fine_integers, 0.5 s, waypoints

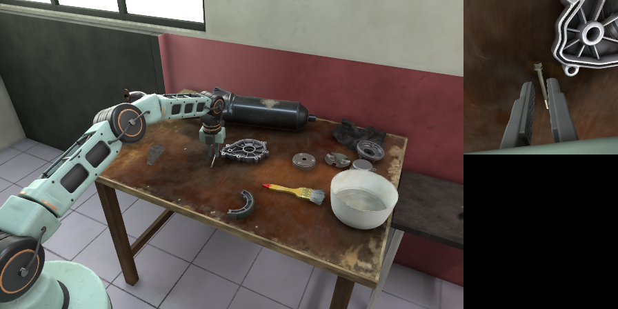R 538 -563 12, -1 -1 -100, -48 -88 1, 15. Camera -526 -316 787, 79 -24 -57, -30 -95 -1
53843,-56338,1182,30380,-7707,-81,1500

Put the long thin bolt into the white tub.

53808,-56340,-1059,30390,-7703,-22,0
